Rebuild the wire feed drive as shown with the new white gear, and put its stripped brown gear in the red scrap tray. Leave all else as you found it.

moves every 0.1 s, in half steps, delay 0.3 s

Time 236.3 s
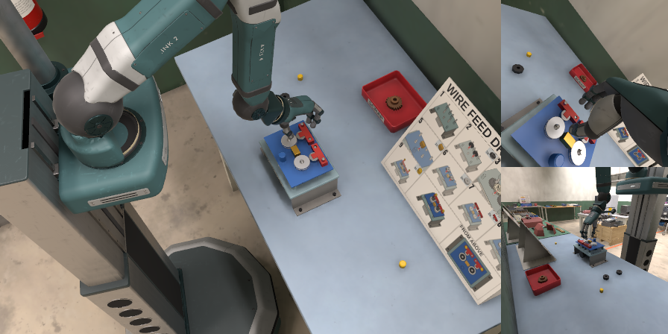C559 R495781443505600496583498555044t515517625i524577626m506576625e476641429

R431526587503474503500
R436542582503476503500
R442558576503480503500
R444568571503482503500
R450572562503484503500
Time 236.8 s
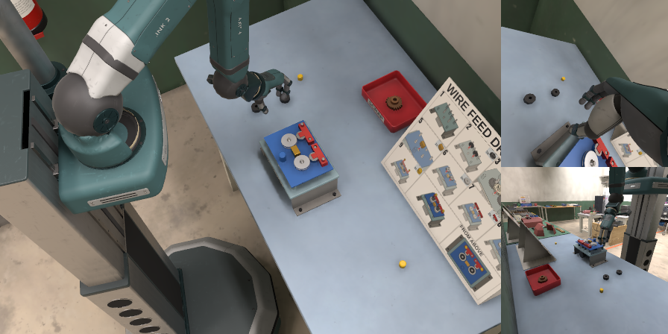C559 R477784467504600500566498575044t515517625i524577626m506576625e462646449

R456570552501486503500
R472558532
R488540515
R496520505502500501500
R497506501
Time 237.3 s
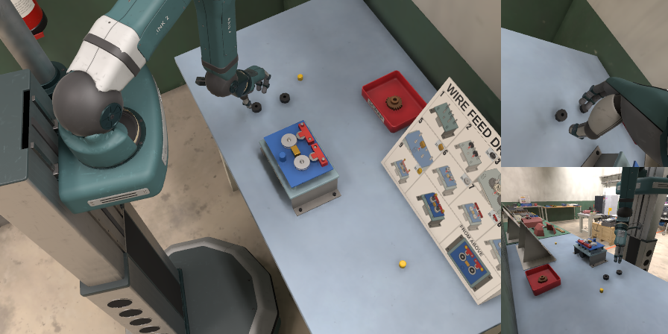C559 R465802482501600501554498584044t515517625i524577626m506576625e455662461

hold
hold
hold
hold
hold
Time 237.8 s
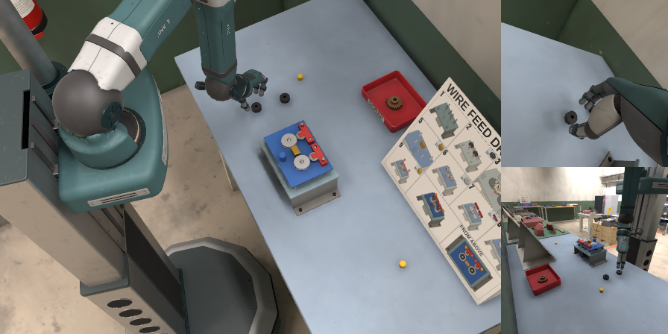C559 R464805483501600502554498584044t515517625i524577626m506576625e455665462

R501506503
R503514503
R504528506
R506536507
R503542503
R502540501
R500526500
